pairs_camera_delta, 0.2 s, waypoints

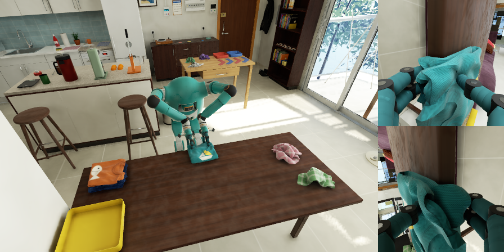R 21 166 1425, 22 90 -38, -8 40 91, 40, tips 0 -30 146, 12 27 147, -12 26 147. L 140 145 1444, 17 91 -38, 7 -39 -92, 39, tips 0 31 146, 12 -26 147, -12 -24 147. Base. Camera 959, -5 -82 -58

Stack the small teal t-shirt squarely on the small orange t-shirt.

R: position x=+0 y=+0 z=-1 rotation rx=-0.1 ry=+0.1 rz=+0.0 grip=-23 thumb thumb_x=+0 thumb_y=+8 thumb_z=+0 index index_x=+0 index_y=-9 index_z=-1 middle middle_x=+0 middle_y=-9 middle_z=-1 | L: position x=-1 y=+0 z=+0 grip=-15 thumb thumb_x=+0 thumb_y=-8 thumb_z=+0 index index_x=+0 index_y=+9 index_z=+0 middle middle_x=+0 middle_y=+7 middle_z=+0 | base forward=+0 left=+0 turn_left=+0.0
